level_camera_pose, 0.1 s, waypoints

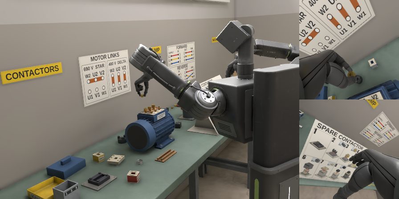R 441 297 1611, 0 100 0, -50 0 87, 81, tips 13 -10 103, 18 89 104, 3 90 105, -11 90 102, -24 88 86. L -62 347 1567, -1 100 1, 92 2 -40, 5, tips 13 -27 104, 13 -53 105, 6 -37 55, -8 -35 49, -18 -34 44. Base. Camera 599, -2 23 97, 100 7 0
R610574653500600500450500587081t500500500i500500500m500500500r500500500l500500500 L485587642499600501592502460005t500500500i500500500m500500500r500500500l500500500 B500500500

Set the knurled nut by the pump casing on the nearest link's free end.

L499589634500600500585500447000t501488497i501511497m500499498r500499498l500499499 B500501500
